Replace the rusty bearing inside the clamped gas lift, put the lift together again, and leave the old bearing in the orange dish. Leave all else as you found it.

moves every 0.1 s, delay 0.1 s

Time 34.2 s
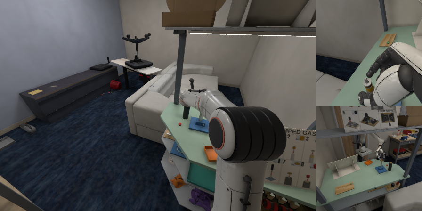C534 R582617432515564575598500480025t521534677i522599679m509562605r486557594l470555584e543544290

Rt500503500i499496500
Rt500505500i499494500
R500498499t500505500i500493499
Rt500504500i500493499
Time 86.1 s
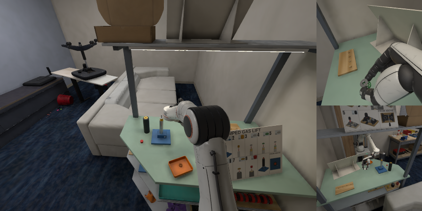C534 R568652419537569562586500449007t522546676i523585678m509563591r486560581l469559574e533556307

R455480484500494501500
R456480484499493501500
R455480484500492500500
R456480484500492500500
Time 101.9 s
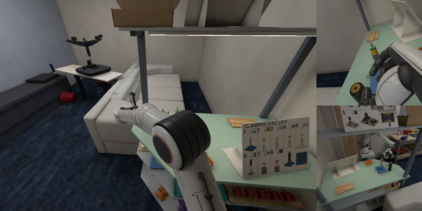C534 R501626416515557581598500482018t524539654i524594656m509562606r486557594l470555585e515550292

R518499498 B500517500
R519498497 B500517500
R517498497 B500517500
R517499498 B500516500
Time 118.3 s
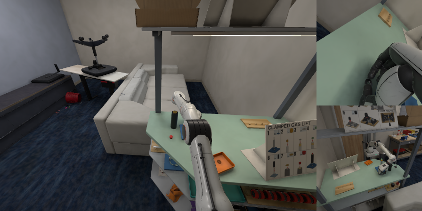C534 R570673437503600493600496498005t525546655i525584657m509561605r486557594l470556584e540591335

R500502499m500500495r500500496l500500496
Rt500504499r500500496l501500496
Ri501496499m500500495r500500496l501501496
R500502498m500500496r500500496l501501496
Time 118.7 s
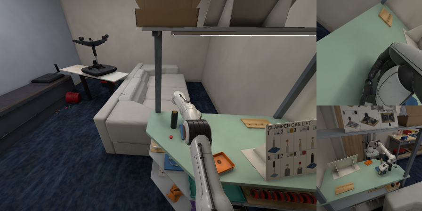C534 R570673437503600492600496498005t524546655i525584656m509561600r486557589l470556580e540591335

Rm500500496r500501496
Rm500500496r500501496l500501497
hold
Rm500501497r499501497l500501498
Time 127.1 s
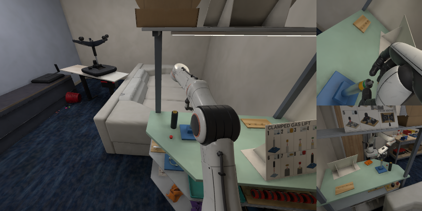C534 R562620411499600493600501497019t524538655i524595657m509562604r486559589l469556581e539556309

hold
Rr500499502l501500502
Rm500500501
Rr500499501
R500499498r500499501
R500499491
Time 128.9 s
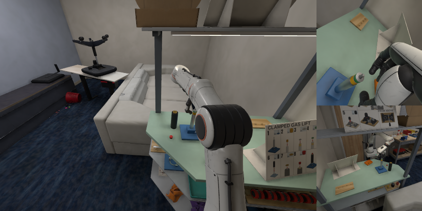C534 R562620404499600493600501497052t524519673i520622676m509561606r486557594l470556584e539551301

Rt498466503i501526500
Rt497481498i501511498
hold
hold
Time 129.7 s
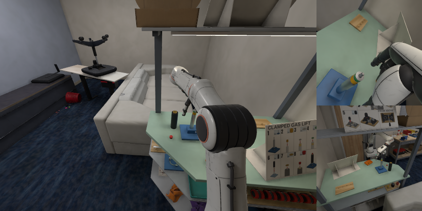C534 R560620404501600500600499495085t522495677i521641678m509561606r486557594l470556584e539549299

R490501494515506496500t500510500i500490500
R488501494516505496500t500511500i500490500
R487502494517505496500t500513500i500488500
R487502494517506496500t500510500i500490500
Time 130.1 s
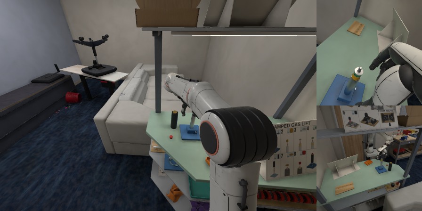C534 R555621403508596527599496485059t522513677i521624678m509561606r486557594l470556584e537543286

R487502496517506496500t500509500i500490500
R486502496517506497500t500508500i500489500
R485503496517506497500t500500499i500498500m500500499
R483504497516506496500t500505499i500495499m500500496r500500496l500500497
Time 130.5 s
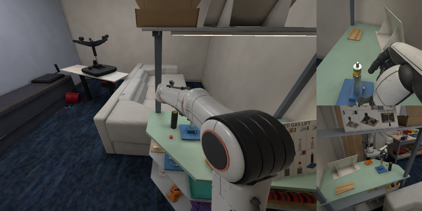C534 R549622403516585550597496475044t522522677i521612678m509561605r486557594l470556584e535541280

R481504499516506496500t500502500i500497500m500501500r499500500l500499500
R478505502517506496500t500502500i500496500m500500501r500500501
R471505507516506497500i500499500m500500502l500500502
R464506512514505497500r500500501
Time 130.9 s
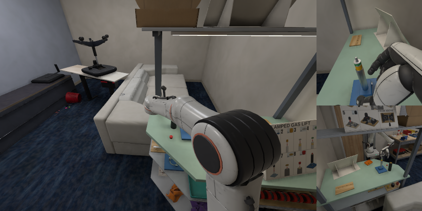C534 R541623404525571566594497467040t522524676i521609678m509562605r486557593l470555584e532542282

R463506516511504497500
R465507518509503498500
R480508516l501500500
R494510513502500500500
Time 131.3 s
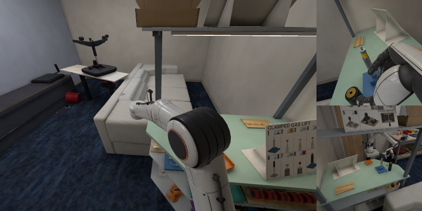C534 R525625412532558574592499461040t522524676i521609678m509562605r486557594l470555585e521549294

R502506508
hold
hold
hold
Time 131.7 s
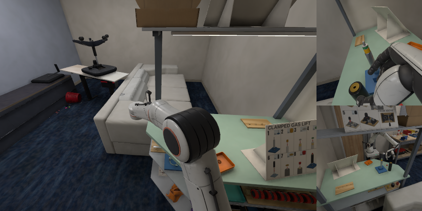C534 R525627415532558575592500461040t522524676i521609678m509562605r486557594l470555585e520551296

R504505505
R507512513
R511518520
R512519522
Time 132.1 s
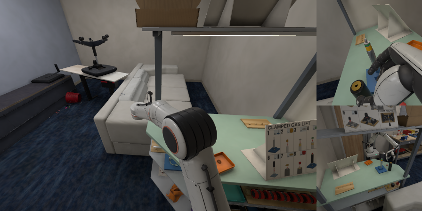C534 R527632420532558575592500461040t522524676i521609678m509562605r486557594l470555585e519554300

R510517518
R507511512
R504504505
hold
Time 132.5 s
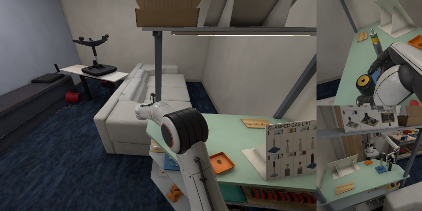C534 R530638426532558575592500461040t522524676i521609678m509562605r486557594l470555585e519558305

hold
Rt500503500i500498500
Rt500505500i500495500
hold
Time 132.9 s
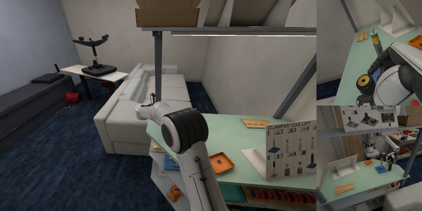C534 R530638426532558575592500461038t522525676i521608678m509562605r486557594l470555585e519558306

Rt500504500i500495500
Rt500504500i500496500
Ri500496500
Rt500503500i500496500
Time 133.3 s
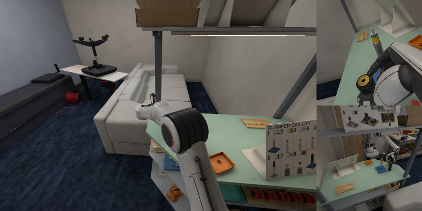C534 R530638426532558575592500461030t522531676i522602678m509562605r486557594l470555585e519558306

Rt500503500i500496500
Rt500499500i499500500
Rt500506499i500493499m500500499r500500498l500500498
Rt501515497i502485496m500500495r500500496l500500496
Rt502521496i503480495r500500496l501501496
Rt501520496m500500495r500500496l501501496
Rt501521495i502481495m500500496r500500496l501501496
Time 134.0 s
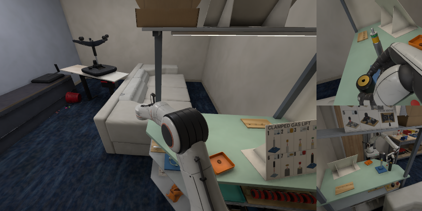C534 R530638426532558575592500461026t522533676i522598678m509562601r486557590l470556581e519558306

Rm500500496r500501496
Rm500500496r500501496l500501497
R501499499m500500496r500501496l500501497
R501498499m500500496r500501496l500501497
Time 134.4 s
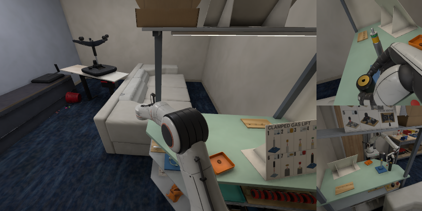C534 R530638426532558575592500461025t522533676i521598677m509562595r486558585l470557577e519558306

R501490499m500501496l500501497
R501480499t502520496m500501497r499502498
R501468499
R501459499m500501499r499502498l500501499
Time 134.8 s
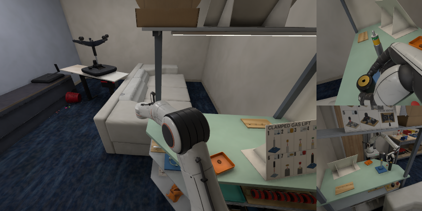C534 R530634426532558575592500461026t520533676i521598677m509563590r486559581l469559573e520557304

R501452499501500500500
R501450499
R500449500
R501450500
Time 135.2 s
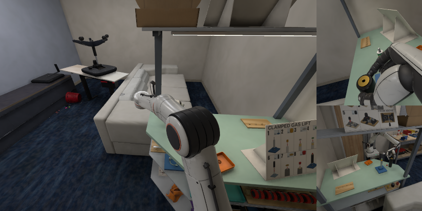C534 R530612426531558575592500461026t521533676i521598677m509564589r485561579l469560572e523551298

R501449500
R503449498
R507451495
R514454492
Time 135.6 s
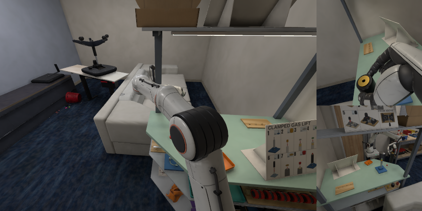C534 R531593426531558575592500461026t521533676i521598677m509564589r485561579l469560572e524550295

R524460487
R533470481
R540483477
R541493475
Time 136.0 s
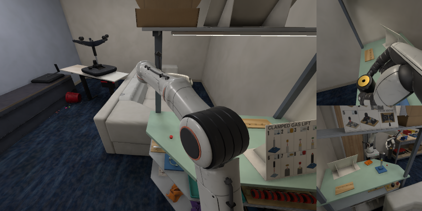C534 R542576420531558575592500461026t521533676i521598677m509564589r485561579l469560572e532543284

R538500477
R533502480
R525503484
R517501489
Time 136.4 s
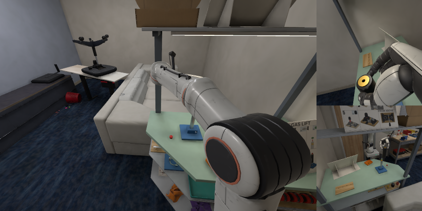C534 R558577412531557576592500462026t521533676i521598677m509564589r485561579l469560572e538539274

R508500494
R502499497
hold
hold
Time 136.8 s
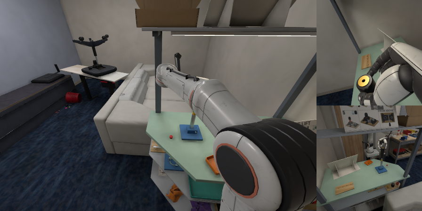C534 R561577410532558575592500461026t521533676i521598677m509564589r485561579l469560572e538539273

R501508499
R501520499
R501531498
R501538498
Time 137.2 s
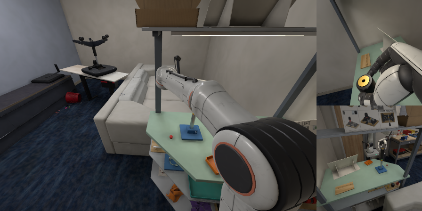C534 R561583410532558575592500461026t521533676i521598677m509564589r485561579l469560572e538539274

R500543498
R500543498
R501542498
R501538498
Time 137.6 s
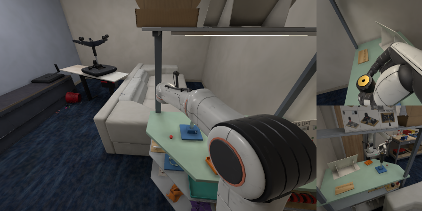C534 R561602410532557576592500461026t521533676i521598677m509564589r485561579l469560572e537540278

R501529497
R501519498
R501508498
hold
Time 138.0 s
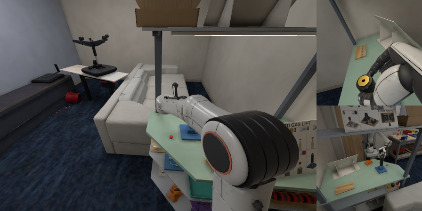C534 R561614410532557576592500461026t521533676i521598677m509564589r485561579l469560572e536541280

hold
hold
hold
R500498498
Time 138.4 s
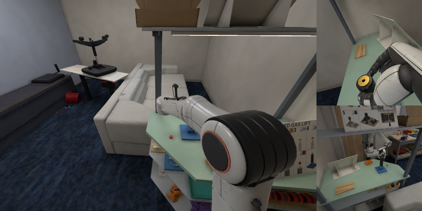C534 R561615410532558575592500461026t521533676i521598677m509564589r485561579l469560572e536541281

R500499498
R500500498
R500502498
R500503498
R501503499
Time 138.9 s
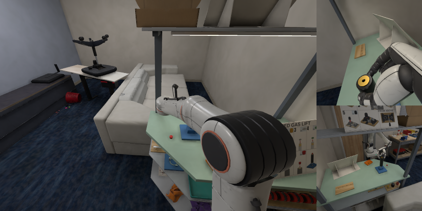C534 R561615410532558575592500461026t521533676i521598677m509564589r485561579l469560572e536541281

R501502499
R501503498
R501503498
R501503498
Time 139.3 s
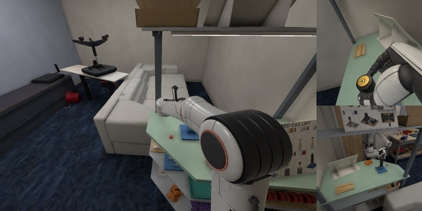C534 R561618410532558575592500461026t521533676i521598677m509564589r485561579l469560572e536541282

R501503498
R501503498
R501502498
hold
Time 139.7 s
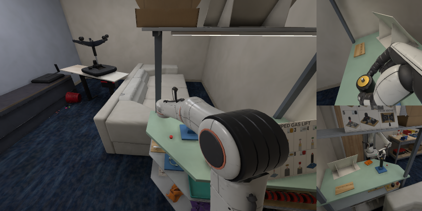C534 R561620410532558575592500461027t522533676i521598677m509564589r485561579l469560572e535542282

hold
R501500498t501511498i502491498
Rt499500500i500500501
Rt500499500i500501500
Rt500499500i500501500
Rt500499500i500502500
Rt500498500i500503500
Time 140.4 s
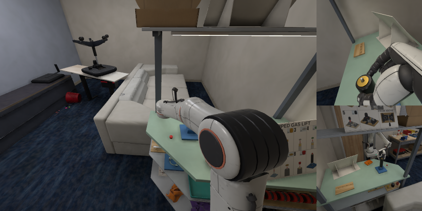C534 R561620410532557575592500461031t522530677i522600678m509564589r485561579l469560572e535542283

Rt499492500i499509500m500499506r500500504l501498504
Ri500508500m500498510r500498505l500498504
Ri500506500m500498511r500497510l501497508
Rt500499500m500500508l500499505
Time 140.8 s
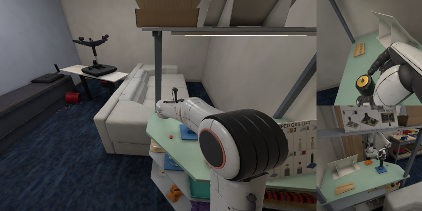C534 R561620410532558575592500461041t521523677i521608678m509562598r486559584l469558576e535542283

Rm500500505r500500505l500501504
Rm499500503r500500503l501500502
Rr500500503l501500502
Rm500500501
Rl500499502
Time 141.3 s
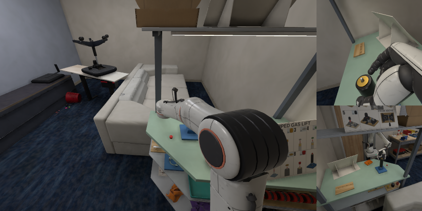C534 R561620410532558575592500461042t521522677i521610678m508561605r486557593l469557582e535542283

hold
Rl501499501
R499496496t500507500i500495500l501500501
R496492489t500513500i500489500
R490490481t500513500i500488500
R483491476499502501500t500502500i500499500
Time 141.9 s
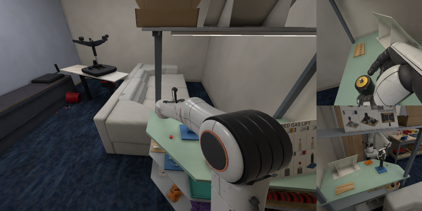C534 R560619408532558575592500461032t521529677i521604678m509561605r486558593l470556584e536541280

R476502477498505501500t501508498i501492498m500500498r500500498l501500498
R469517485498507502500t500503500i500495500m500500501r500499500l501500500
R465530492497508502500t500505499i500494499m500500499r500500499l500500499
R465533493497509502500t501511498i501489498m500500496r500501496l500500497
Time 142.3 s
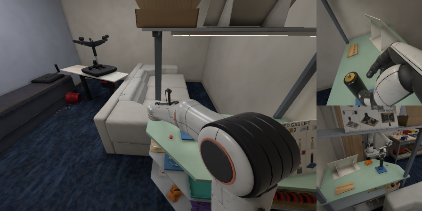C534 R550620399535560572590501456018t522539676i522595677m509561604r486557593l470556583e533541279

R465533493497509502500t500499500i500501500m500501501r500500501l500500501
R465532493496509503500t500504500i500496500m500501500r500500501l501500500
R465533493496509503500t499493502i499505502m500500503r500500503l500500502
R465533493497508503500i499503501
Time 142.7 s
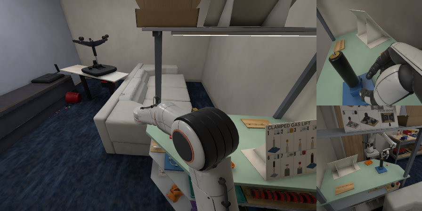C534 R533636395544564563582501442012t522543676i522591677m509562603r486557593l470556583e520550294

R464534493497508503500l500500501
R465533493497509503500
R469530494497508503500
R473528495497507503500
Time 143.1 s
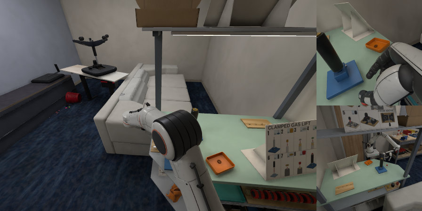C534 R520649391549568555574500433019t521538677i522595678m509561605r486557594l469556584e512558302

R483523499498504502500
R496517504499502502500
R504509506
R504503503
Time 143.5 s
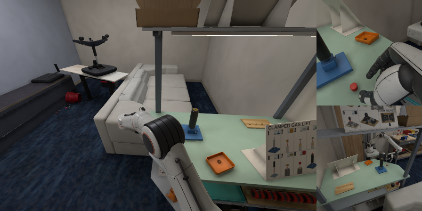C534 R513660391552570548568500427019t521538677i522595678m509561605r486557594l469556584e506567309

hold
hold
R506503503
R513508507
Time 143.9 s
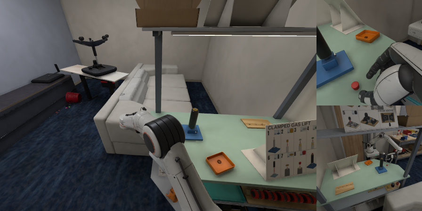C534 R513660392551571549569500427019t521538677i522595678m509561605r486557594l469556584e506567309

R519512511
R520513512
R517511510500500500500
R512507507
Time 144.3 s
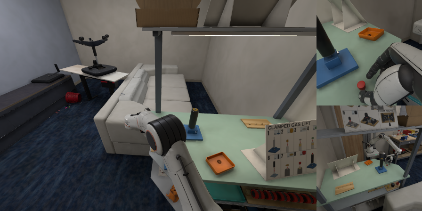C534 R519665396551571548569500427019t521538677i522595678m509561605r486557594l469556584e508569312

R507502503
hold
hold
hold
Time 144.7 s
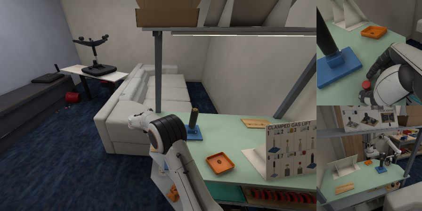C534 R523667398551571548569500427019t521538677i522595678m509561605r486557594l469556584e509570314

Rt500507500i500495500
hold
Rt500507500i500495500
Rt500505500i500495500
Rt500505500i500495500
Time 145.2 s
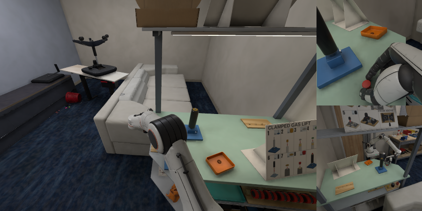C534 R523667398551571548569500427010t521545677i522590678m509561605r486557594l469556584e509570314

Rt500502499i500498499
Rt500506498i501495498m499500498r500500498l501500499
Rt500509497i501491497m500499495r500500496l501501496
Rt500510497m500500495r500500496
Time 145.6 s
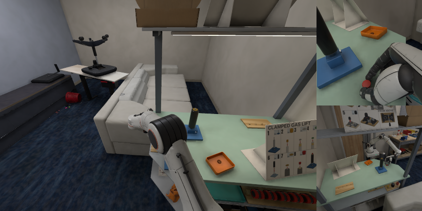C534 R523667398551571548569500427008t522546677i522588678m509562605r486557593l470556584e509570314

Rt501510497i501490497m500500495r500500496l501501496
Rm500500495r500500496l501501497
Rm500500496r500501496l501501497
Rm500500496r500501496l500501497
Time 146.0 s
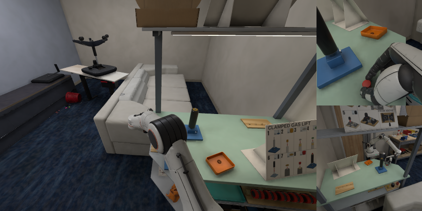C534 R523667398551571548569500427006t521547676i522588678m509562597r486558587l470557578e509570314

R501495499m500500496r500501496l500501497
R501488499m500500496r500501496l500501497
R504480498500498500500m500501496r499501496l500501497
R509474497500496500500
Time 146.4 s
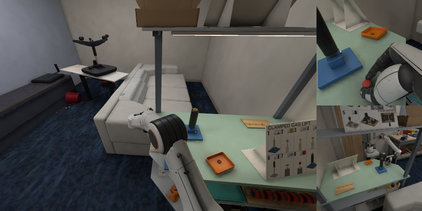C534 R523665398551571548569500427007t521547676i522588678m509562593r486559583l470559575e510569313

R515469496500494500500m500502498r499502498
R521462495500492500500
R524458494500491500500
R525458494500490500500
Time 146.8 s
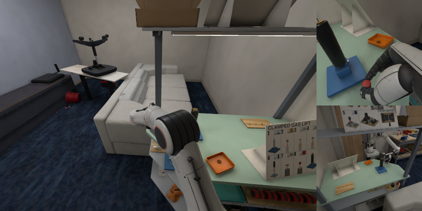C534 R530650397545571554577500436008t521547676i522588678m510564589r485560580l469559573e518555301

R525457494500490500500
R526457494500490499500
R526456494501490499500
R526457494501490500500
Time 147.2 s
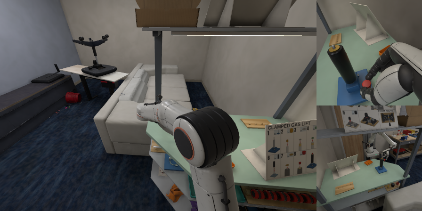C534 R540631396535571561586500450008t521547676i522588678m510564589r485560580l469559573e529543285

R525456494500490500500
R526456494500490499500
R524460495501491499500
R522464497501492499500
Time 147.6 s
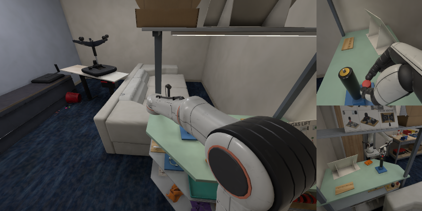C534 R549615394526571565593501462008t521547676i522588678m510564589r485560580l469559573e537538271

R517476502500495499500
R512489508500498500500
R507498510501499500500
hold
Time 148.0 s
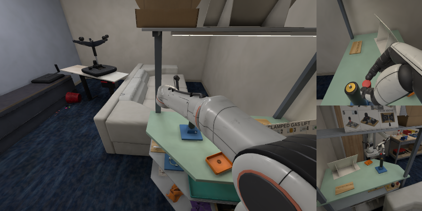C534 R557604396520571567596501471008t521547676i522588678m510564589r485560580l469559573e541537264

hold
hold
hold
R503501508
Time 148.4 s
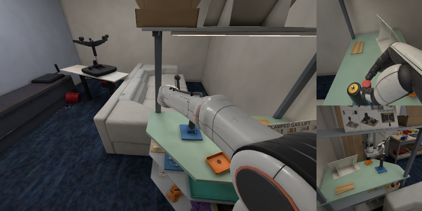C534 R557604397520571568596500472008t521547676i522588678m510564589r485560580l469559573e541537264

R506502517
R509504524
R510504526
R508506521
